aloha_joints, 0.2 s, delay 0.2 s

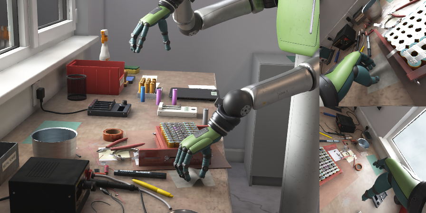R joints 65 23 -48 90 35 -93 44, 653 -114 287, 0 0 -100, 100 0 0, 96, tips 15 -12 123, 21 106 124, 4 106 125, -13 107 122, -28 104 102. L joints 58 21 -52 31 71 -43 -28, 747 279 15, 0 0 -100, -92 39 0, 32, tips 15 -21 125, 21 -70 126, 4 -66 125, -12 -64 122, -27 -69 109. Camera 1429 1231 529, -50 -82 -27, -86 51 3
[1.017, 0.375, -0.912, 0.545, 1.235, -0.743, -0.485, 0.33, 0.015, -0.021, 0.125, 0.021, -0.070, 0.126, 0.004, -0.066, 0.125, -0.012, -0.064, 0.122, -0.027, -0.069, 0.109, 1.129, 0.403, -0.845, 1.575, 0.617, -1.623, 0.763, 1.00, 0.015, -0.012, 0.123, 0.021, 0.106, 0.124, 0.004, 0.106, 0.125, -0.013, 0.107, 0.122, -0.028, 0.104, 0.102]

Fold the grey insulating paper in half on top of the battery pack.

[1.016, 0.363, -0.906, 0.513, 1.247, -0.742, -0.509, 0.12, 0.015, -0.032, 0.124, 0.021, -0.058, 0.126, 0.004, -0.058, 0.125, -0.012, -0.058, 0.122, -0.028, -0.060, 0.109, 1.129, 0.401, -0.846, 1.571, 0.617, -1.621, 0.762, 1.00, 0.015, -0.012, 0.123, 0.021, 0.106, 0.124, 0.004, 0.106, 0.125, -0.013, 0.107, 0.122, -0.028, 0.104, 0.102]
